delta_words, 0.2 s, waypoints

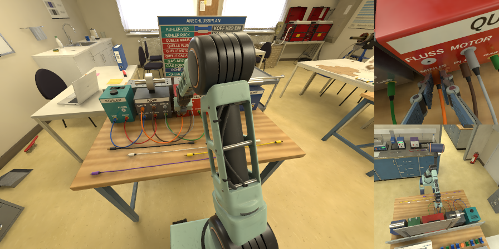R -38 489 676, -10 82 57, 99 1 16, 17. Base. Head -9 41. Camera 547, 0 66 75, 100 0 0

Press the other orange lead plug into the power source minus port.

R up 1 away 1 tipaway 0 close 17 B500500500 E501500
